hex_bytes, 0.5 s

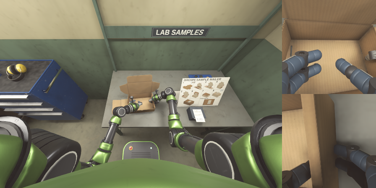R 117 851 432, -24 96 11, 97 23 12, 6, tips 0 -9 142, 12 15 146, -12 15 146. L -39 755 384, 17 71 69, 98 -16 -8, 20, tips 0 18 146, 12 -19 146, -12 -18 146. Base. Head 0 58. Camera 887, 0 85 53, 100 0 0

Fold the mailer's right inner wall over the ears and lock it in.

800800800800800800FFF8008247E98007EA7F78007EA7F7756D658EF496A6590CF868007A2800800848800800859801800800800800800
